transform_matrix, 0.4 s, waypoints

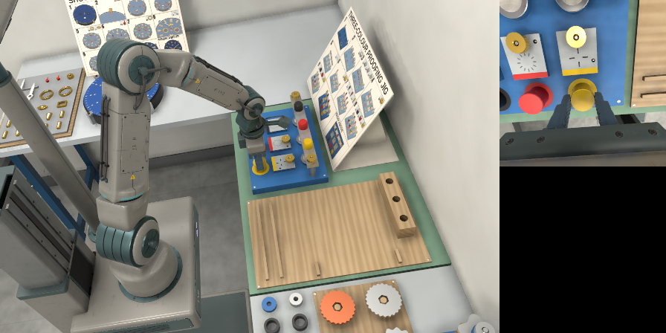R 371 297 54, 0 0 -100, 0 -100 0, 37. Base. Camera 400 -576 1037, -4 66 -75, 99 -10 -14
matrix: 1.000 0.000 -0.002 0.371 0.000 -1.000 0.002 0.297 -0.002 -0.002 -1.000 0.054; gripper: 0.037
base: 0.000 0.000 0.000

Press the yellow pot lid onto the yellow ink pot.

matrix: 1.000 0.000 -0.001 0.371 0.000 -1.000 -0.001 0.298 -0.001 0.001 -1.000 0.058; gripper: 0.027
